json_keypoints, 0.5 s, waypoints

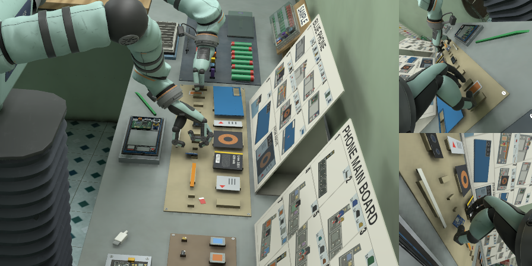R 506 -45 21, 4 -51 -86, 100 5 2, 18, tips 14 18 90, 14 61 91, 5 36 62. L 509 265 20, -1 0 -100, 4 100 0, 14, tips 14 -21 91, 14 -58 91, 5 -37 62. Base. Camera 530 -1356 853, -1 86 -52, 100 4 5
{"right": {"points": [501.4, 16.3, 124.4, 487.1, -46.1, 21.1, 525.5, -44.1, 21.7], "thumb": [13.6, 17.7, 90.3], "index": [13.8, 61.3, 91.2], "middle": [5.3, 36.3, 62.5]}, "left": {"points": [509.8, 265.1, 139.9, 509.5, 281.6, 19.8, 508.3, 247.6, 20.0], "thumb": [13.8, -20.9, 90.8], "index": [14.2, -58.4, 91.4], "middle": [5.2, -36.6, 62.4]}, "base": [0.0, 0.0, 0.000]}

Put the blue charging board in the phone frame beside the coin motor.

{"right": {"points": [502.1, 8.3, 110.9, 487.8, -54.8, 8.0, 526.9, -53.1, 8.9], "thumb": [14.3, 17.6, 90.3], "index": [13.7, 60.6, 91.2], "middle": [5.3, 36.3, 62.8]}, "left": {"points": [509.9, 264.9, 139.8, 509.6, 281.2, 19.8, 508.3, 247.6, 19.9], "thumb": [13.8, -21.2, 90.2], "index": [14.3, -57.9, 91.6], "middle": [5.1, -36.6, 62.5]}}
